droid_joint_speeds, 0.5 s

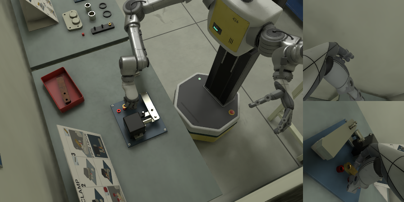R joints 63 40 -68 96 64 -46 -16, 714 -30 41, 33 -5 -94, 17 99 0, 5, tips 17 36 122, 20 67 123, 7 47 74, -11 44 66. L joints 91 122 -56 136 -112 90 -23, 448 479 441, 89 2 -45, 10 -98 15, 104, tips 9 10 133, 25 -112 135, 6 -113 135, -11 -113 131. Torso joints 717. Base. Camera 1030 559 1282, -30 -38 -87, -81 59 3

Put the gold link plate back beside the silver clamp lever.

[0.19, -0.08, 0.03, 0.20, -0.10, -0.23, 0.37, 1.00, 0.000, -0.001, 0.000, 0.000, 0.000, 0.000, 0.000, 0.002, -0.009, 0.000, 0.004, -0.008, 0.00, 0.00, 0.00, -0.01, 0.00, 0.00, -0.01, 0.00, 0.000, 0.000, 0.000, 0.000, 0.000, 0.000, 0.000, 0.000, 0.000, 0.000, 0.000, 0.000, -0.002, 0.000, 0.000, 0.000]
